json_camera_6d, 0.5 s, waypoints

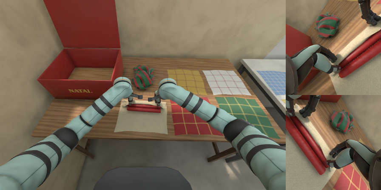R 86 48 676, 2 77 64, -12 -64 76, 17, tips 12 24 104, 18 53 105, 4 54 105. L -72 41 682, 0 77 64, -2 64 -77, 18, tips 12 -24 105, 18 -54 105, 3 -54 105. Base. Head 0 46. Camera 1395, 0 -63 -78
{"right": {"position": [0.086, 0.048, 0.676], "rotation": [-0.992, 0.096, -0.081, -0.123, -0.635, 0.762], "gripper": 0.017, "thumb": [0.012, 0.024, 0.104], "index": [0.018, 0.053, 0.105], "middle": [0.004, 0.054, 0.105]}, "left": {"position": [-0.072, 0.041, 0.682], "rotation": [1.000, 0.019, -0.016, -0.024, 0.642, -0.766], "gripper": 0.018, "thumb": [0.012, -0.024, 0.105], "index": [0.018, -0.054, 0.105], "middle": [0.003, -0.054, 0.105]}, "base": [0.000, 0.000, 0.000], "head": [-0.001, 0.798]}

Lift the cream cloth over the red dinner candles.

{"right": {"position": [0.086, 0.058, 0.670], "rotation": [-0.992, 0.095, -0.078, -0.121, -0.633, 0.765], "gripper": 0.019, "thumb": [0.012, 0.024, 0.104], "index": [0.018, 0.057, 0.106], "middle": [0.004, 0.054, 0.105]}, "left": {"position": [-0.073, 0.051, 0.677], "rotation": [1.000, 0.019, -0.016, -0.024, 0.642, -0.766], "gripper": 0.018, "thumb": [0.013, -0.024, 0.104], "index": [0.018, -0.054, 0.106], "middle": [0.004, -0.055, 0.105]}, "base": [0.000, 0.000, 0.000], "head": [0.000, 0.798]}
